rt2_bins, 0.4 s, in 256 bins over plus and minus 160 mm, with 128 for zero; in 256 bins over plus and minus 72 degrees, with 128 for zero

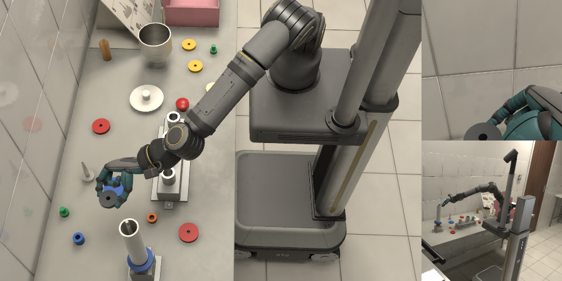R 487 448 244, 36 62 -70, 86 -50 0, 23, tips 13 14 104, 13 61 105, 5 38 53. Base. Camera 245 921 1214, 3 -54 -84, -100 -4 0

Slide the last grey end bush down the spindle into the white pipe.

0 105 158 178 128 129 139 232 128 128 128 128 128 128 128 128 128 128 128 128
